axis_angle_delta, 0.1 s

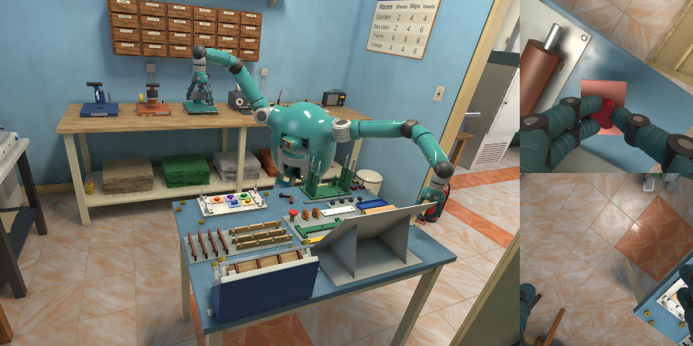R 373 -481 408, 0 0 -100, 0 100 0, 126, tips 0 -75 146, 12 74 147, -12 74 147. L 329 702 100, 0 -1 -100, 21 98 -1, 8, tips 0 13 145, 12 -12 146, -12 -12 146. Base. Camera 1666 476 805, -82 -36 -45, -44 89 9

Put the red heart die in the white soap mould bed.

right position: 0.0 0.0 0.0
left position: 1.4 -5.1 2.1; rotation: -0.02 -0.01 -1.00 3.2; gripper: 0.0; thumb: 0.0 -1.2 -0.5; index: 0.0 0.9 -0.3; middle: 0.0 0.9 -0.3
base: 0.0 0.0 0.0
